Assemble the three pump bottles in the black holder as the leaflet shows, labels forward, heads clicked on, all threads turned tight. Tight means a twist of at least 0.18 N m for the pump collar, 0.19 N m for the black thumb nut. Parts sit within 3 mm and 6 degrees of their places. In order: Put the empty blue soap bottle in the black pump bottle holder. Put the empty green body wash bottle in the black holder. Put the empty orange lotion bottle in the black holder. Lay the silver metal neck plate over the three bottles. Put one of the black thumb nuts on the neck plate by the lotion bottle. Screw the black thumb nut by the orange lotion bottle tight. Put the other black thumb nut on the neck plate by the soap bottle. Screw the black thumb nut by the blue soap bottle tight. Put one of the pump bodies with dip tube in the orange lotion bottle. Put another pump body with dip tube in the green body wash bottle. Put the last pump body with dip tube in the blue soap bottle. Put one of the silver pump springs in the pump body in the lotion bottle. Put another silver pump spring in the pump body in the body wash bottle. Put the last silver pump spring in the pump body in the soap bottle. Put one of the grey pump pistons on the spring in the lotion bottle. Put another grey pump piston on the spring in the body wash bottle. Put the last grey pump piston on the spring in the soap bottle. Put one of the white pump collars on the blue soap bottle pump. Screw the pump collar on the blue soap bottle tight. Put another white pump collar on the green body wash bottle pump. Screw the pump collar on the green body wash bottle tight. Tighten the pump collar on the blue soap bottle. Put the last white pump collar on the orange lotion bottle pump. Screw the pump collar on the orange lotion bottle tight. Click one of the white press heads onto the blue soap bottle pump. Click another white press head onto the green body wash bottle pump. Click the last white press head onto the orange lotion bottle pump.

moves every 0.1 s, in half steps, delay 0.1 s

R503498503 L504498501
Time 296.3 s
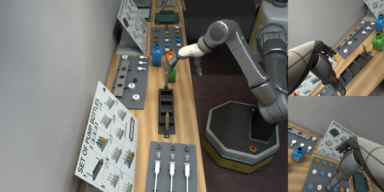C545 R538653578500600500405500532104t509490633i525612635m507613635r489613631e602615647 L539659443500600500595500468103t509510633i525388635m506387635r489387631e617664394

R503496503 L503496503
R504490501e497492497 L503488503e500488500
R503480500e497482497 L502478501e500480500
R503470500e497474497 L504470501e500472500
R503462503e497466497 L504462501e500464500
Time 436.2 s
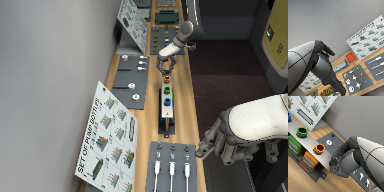C545 R522694487501600499400501492015t516533634i527566636m506562634r489547560e559590561 L538594304500600500600500496073t509510633i516388634m506453580r489456572e626600278

R504498495504602501500t501530489i496485494m500495498e448552435
R503498497504572501500t501529489i496484494
R501498496502532501500t501529489i497484494
Rt501528489
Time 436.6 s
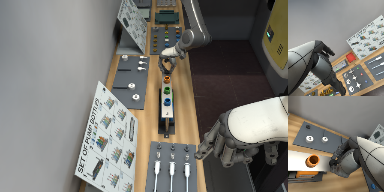C545 R523694487501600499414501551016t516533634i526567636m506563635r489547560e551600551 L537595303500600500600500496073t509510633i516388634m506453580r489456572e626600278

R501498498502502501500t501529489
Rt501529489
Rt501529489i496483494m500492497
Rt501529489
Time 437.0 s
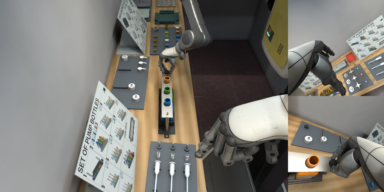C545 R523694487500600500414500551015t516533634i526567636m506563635r489547560e550600551 L538594304500600500600500496073t509510633i516388634m506453580r489456572e626600278

Rt501529488m500492496
Rt500521493i498488496m500494497
Rt500506498i500496499m500498499
Rt500499500i501500500m500501500
Ri500501500
Ri499501500m500501500
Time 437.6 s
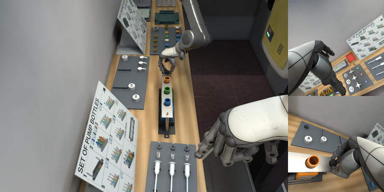C545 R523694487500600500414500551019t515531634i527568636m507564635r489547560e550600551 L537595304500600500600500496073t509510633i516388634m506453580r489456572e626600278

Rt500500499i499501500m500501500
Rt500498500i499504500m500503500
Rt499494499i500508499m500509500r500498504
Rt499494500i500507499m500512500r500499505
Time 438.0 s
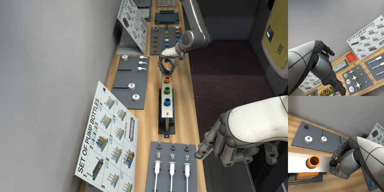C545 R523694487500600500414500551026t515528634i526572636m507569635r489546561e550600550 L537595303500600500600500496073t509510633i516388634m506453580r489456572e626600278

Rt500497500i500503500m500509500r500499506
Rm500502500r500499506
Rt500501500r500499505
Rr500498504
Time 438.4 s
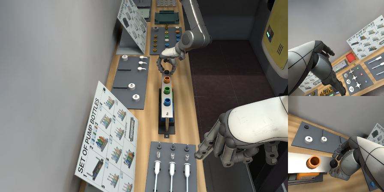C545 R523694487500600500414500551034t514525634i526575636m507576635r489545569e550600550 L537595303500600500600500496073t509510633i516388634m506453580r489456572e626600278

hold
hold
Rr500500501
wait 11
R499484502t500498501i500503500m500502501
R493470499500498500500
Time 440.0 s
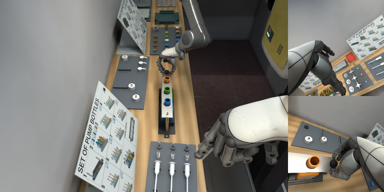C545 R523693487500600500414500551034t514525634i526575636m507575635r489543572e550600551 L537595303500600500600500496073t509510633i516388634m506453580r489456572e626600278

R468466491500492500500t500499500i500502500
R440474481500488500500m500501500e484470481
R424500475500484500500e478482471
R418524473500482500500e479506469
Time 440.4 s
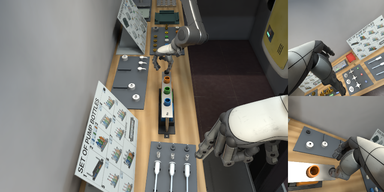C545 R513688483500600500411500546037t514524634i526578636m507577636r489543572e547594547 L538594303500600500600500496073t509510633i516388634m506453580r489456572e626600278

R417538474499480502500e480520468
R420542477499482502500e480524465
R421542475499482502500e478528458
R420542474497482503500e479528456
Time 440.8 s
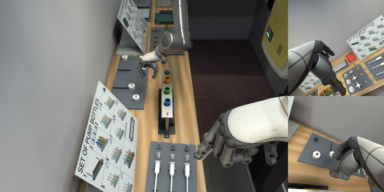C545 R495697477501600501406501533037t514524634i526578636m507578636r489543572e543599539 L537595303500600500600500496073t509510633i516388634m506453580r489456572e626600278

R420544474497482503500
R420542474499482502500
R420542474499482502500
R421544475499482504500e485540443
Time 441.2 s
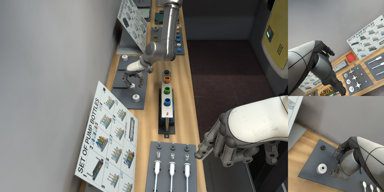C545 R479705472502600500402501521037t514524634i526578636m507578636r489543572e539604531 L537595303500600500600500496073t509510633i516388634m506453580r489456572e626600278

R423544477499482504500e486542436
R427540478499482504500e489544436
R445530482497486503500e494540448
R465518489499492502500
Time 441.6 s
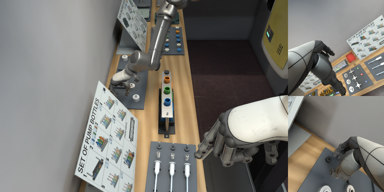C545 R460715465501600500400501506037t514524634i526578636m507578636r489543572e536613516 L537595303500600500600500496073t509510633i516388634m506453580r489456572e626600278

R484508497500496503500
hold
hold
hold
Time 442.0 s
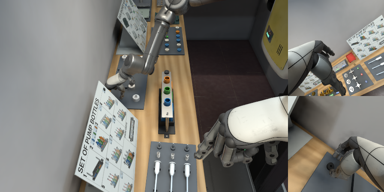C545 R456717464500600500400500504037t514524634i526578636m507578636r489543572e536615514 L537595303500600500600500496073t509510633i516388634m506453580r489456572e626600278

hold
hold
hold
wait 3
R503510503
